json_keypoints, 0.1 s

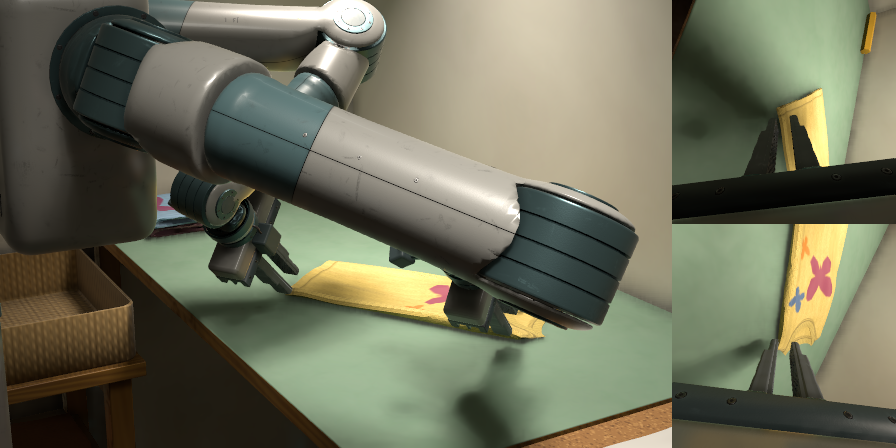R 567 -178 824, 61 42 -67, 55 38 75, 19. L 375 98 824, 61 42 -67, 55 38 74, 19. Base. Camera -209 -1188 1332, 44 85 -29, 89 -46 0
{"right": {"points": [493.7, -229.3, 904.3, 556.8, -185.7, 810.0, 578.0, -171.1, 838.9]}, "left": {"points": [301.7, 46.8, 903.6, 385.9, 105.1, 838.1, 364.4, 90.1, 808.9]}, "base": [0.0, 0.0, 0.000]}

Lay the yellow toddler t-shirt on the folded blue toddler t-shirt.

{"right": {"points": [493.9, -228.3, 911.0, 554.3, -186.3, 813.8, 578.5, -170.4, 845.2]}, "left": {"points": [305.3, 48.2, 911.7, 389.3, 105.5, 844.4, 364.9, 89.6, 813.8]}, "base": [-0.2, 0.0, 0.000]}
